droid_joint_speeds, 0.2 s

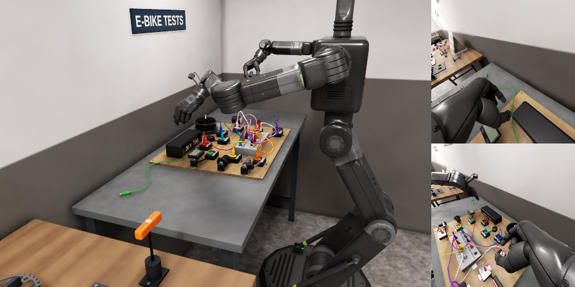R joints 86 78 -86 79 136 -73 -25, 428 -401 1114, -28 50 -82, 86 50 1, 10, tips 15 28 124, 15 65 125, 6 43 74, -10 40 66, -21 39 59. L joints 72 17 -78 78 29 -99 129, 605 112 1005, 34 -12 -93, -39 -92 -2, 10, tips 15 -29 125, 15 -64 126, 6 -44 74, -10 -40 66, -21 -39 60. Torso joints 388. Base. Camera -48 1334 1421, 35 -87 -35, -93 -37 -2

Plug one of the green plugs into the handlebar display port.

[-0.03, 0.07, 0.00, -0.05, 0.07, -0.05, -0.12, 0.89, 0.000, 0.000, 0.000, 0.000, 0.000, 0.000, 0.000, 0.000, 0.000, 0.000, 0.000, 0.000, 0.000, 0.000, 0.000, 0.02, -0.06, -0.02, 0.04, -0.02, -0.10, 0.05, 0.89, 0.000, 0.000, 0.000, 0.000, 0.000, 0.000, 0.000, 0.000, 0.000, 0.000, 0.000, 0.000, 0.000, 0.000, 0.000, 0.000, 0.132, 0.139, 0.01]
